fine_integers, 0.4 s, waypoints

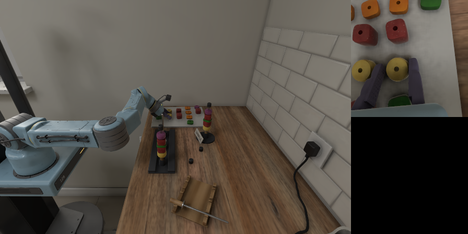R 634 263 28, 73 10 -67, 14 -99 0, 40. Camera 669 -560 503, 0 87 -50, 100 0 1
63411,26281,2765,-28159,-2065,-12474,4000

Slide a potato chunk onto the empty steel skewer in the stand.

63406,26271,2764,-28123,-2078,-12605,2993
